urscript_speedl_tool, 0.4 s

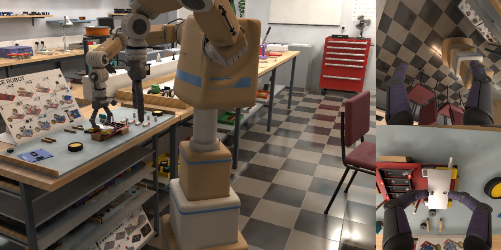R -381 527 1525, 0 100 -2, -45 -2 -89, 35, tips 0 -26 130, 0 26 131. L -140 289 995, 0 100 0, -24 0 97, 126, tips 0 75 146, 0 -74 147. Base. Camera 588, 0 32 95, 100 -2 0

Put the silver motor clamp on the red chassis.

speedl(in_tool([0.000, 0.000, 0.000, 0.00, 0.00, 0.00]), a=5) # right
rq_move(162) # right
set_thumb([0.000, -0.032, 0.008]) # right
set_index([0.000, 0.043, 0.011]) # right
speedl(in_tool([0.000, 0.000, 0.000, 0.00, 0.00, 0.00]), a=5) # left
rq_move(0) # left
set_thumb([0.000, 0.000, 0.000]) # left
set_index([0.000, 0.000, 0.000]) # left
set_base([0.000, 0.000, 0.000])
